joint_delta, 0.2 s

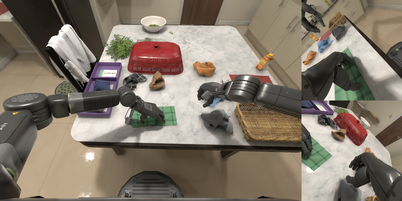R joints 75 66 -90 121 46 -56 56, 441 -242 145, 0 0 -100, 98 21 0, 26, tips 15 27 124, 21 68 125, 4 68 125, -13 68 122, -28 70 110. L joints 65 28 -95 89 88 -41 -36, 405 -2 16, 0 0 -100, 0 100 0, 73, tips 15 -3 124, 21 -90 125, 4 -93 125, -13 -91 122, -27 -89 109. Torso joints 318. Base. Head 0 52. Camera 78 -1 641, 60 0 -80, 0 -100 0

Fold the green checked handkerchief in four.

R500500500500500500500501t500500500i500500500m500500500r500500500l500500500 L514500503508495487522502t500500500i500499500m500498501r500500500l499496499 B500500500 E499499
